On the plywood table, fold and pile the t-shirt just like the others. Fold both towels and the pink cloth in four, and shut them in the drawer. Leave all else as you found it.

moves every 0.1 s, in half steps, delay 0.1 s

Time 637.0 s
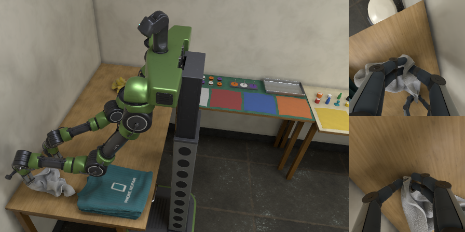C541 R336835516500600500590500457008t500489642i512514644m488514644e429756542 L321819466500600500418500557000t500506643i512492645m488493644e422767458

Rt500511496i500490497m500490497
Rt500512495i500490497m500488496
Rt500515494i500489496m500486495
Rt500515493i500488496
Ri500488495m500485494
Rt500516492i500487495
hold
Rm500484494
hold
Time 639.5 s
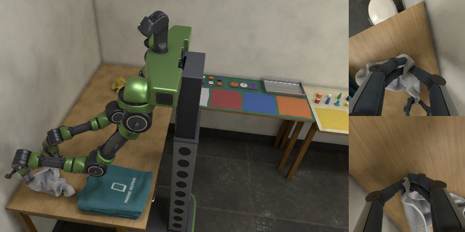C541 R338831516500600500590500456002t500491642i512509644m488512645e432759543 L321817466500600500418500557000t500506643i512492645m488493644e422767458

R517458505 L508474500
R517454505500504500500 L508470500
R519452504500504500500 L508470500
R521450504500504500500 L509468502
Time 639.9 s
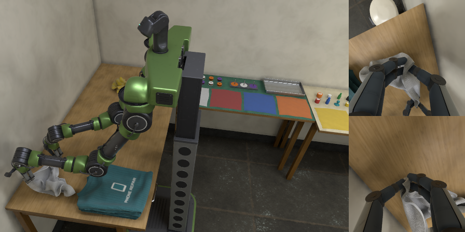C541 R340825516500600500589500454002t500491642i512509644m488512645e435762544 L322813466500600500418500557000t500506643i512492645m488493644e423767458

R524448505500504500500 L509468502500502500500
R526448505500506500500 L509466502
R526446505 L511464504
R526448505500506500500 L511464504
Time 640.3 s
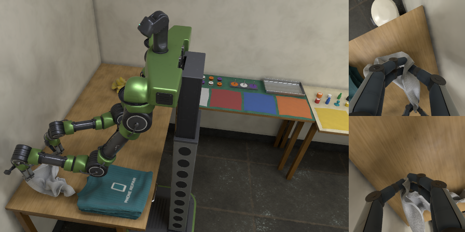C541 R343817517500600499588500452002t500491642i512509644m488512645e438764545 L323808466500600500418500557000t500506643i512492645m488493644e423767458

R528448507 L511464504
R528448507500506500500 L511464504
R528448507 L511464506
R530448506502504500500 L511466506
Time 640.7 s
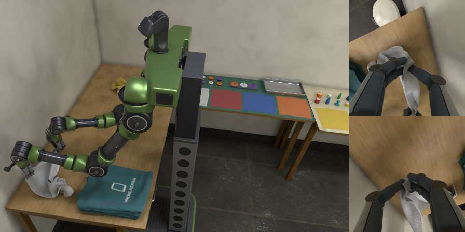C541 R347808518500600499586500449002t500491642i512509644m488512645e440766546 L324802467500600500418500558000t500506643i512492645m488493644e423767458

R530450506502504500500 L511468506
R530452506500504500500 L511468506500502500500
R530454506500504500500 L511468506
R530456506500504500500t500517491 L511468506
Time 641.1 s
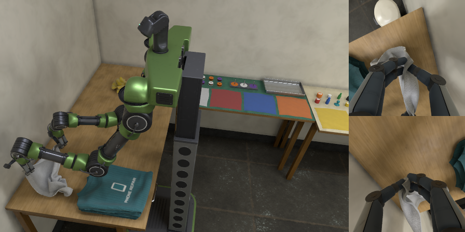C541 R352801518499600500585500448002t500491642i512509644m488512645e443767546 L326797467500600500418500558000t500506643i512492645m488493644e423767459

R529460504 L511472506
R527462505500504498500 L511472506
R526466505 L509476506
R524468505500504500500 L509478506
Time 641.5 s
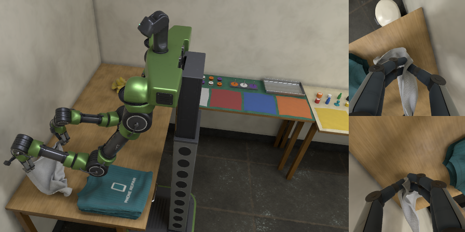C541 R356794519500600500584500446002t500491642i512509644m488512645e444768546 L327793468500600500419500558000t500506643i512492645m488493644e423767459

R521474504 L507480507
R519478504500502500500m500484493 L507484507
R513484503 L505488505
hold
